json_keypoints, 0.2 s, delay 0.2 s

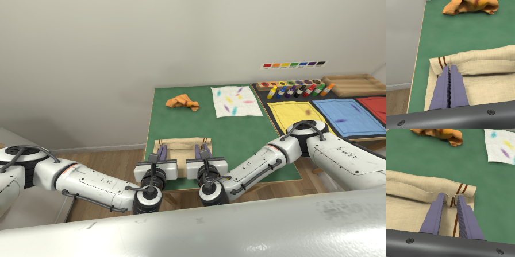R 394 -66 825, 82 -2 -57, -2 -100 0, 26. L 404 94 825, 84 -2 -54, -2 -100 0, 3. Base. Head -6 54. Camera 142 -7 1323, 58 -6 -81, -10 -100 0
{"right": {"points": [295.5, -63.9, 893.5, 394.3, -43.2, 824.7, 393.3, -88.7, 824.7]}, "left": {"points": [303.9, 95.6, 890.5, 404.2, 82.3, 825.1, 404.7, 104.8, 825.1]}, "base": [0.0, 0.0, 0.000], "head": [-0.098, 0.949]}

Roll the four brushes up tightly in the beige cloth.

{"right": {"points": [289.2, -67.8, 902.6, 381.8, -44.6, 825.6, 380.7, -95.1, 825.6]}, "left": {"points": [303.9, 95.5, 890.2, 404.2, 81.9, 824.7, 404.7, 105.1, 824.7]}, "head": [-0.101, 0.949]}
